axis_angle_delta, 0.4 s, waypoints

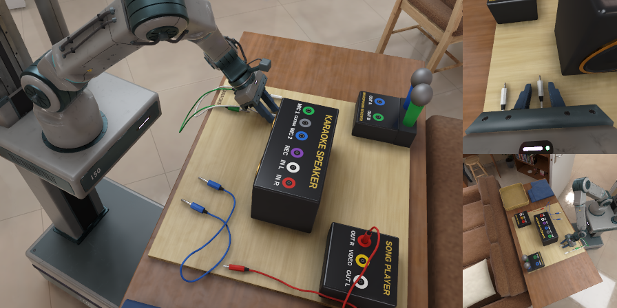R 473 320 28, 64 14 -76, 21 -98 0, 34. Base. Camera 769 -446 845, -31 55 -77, 87 49 0

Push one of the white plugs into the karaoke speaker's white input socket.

position: 0.0 0.0 0.0; rotation: -0.30 0.95 0.10 0.3; gripper: 0.0
base: 0.0 0.0 0.0
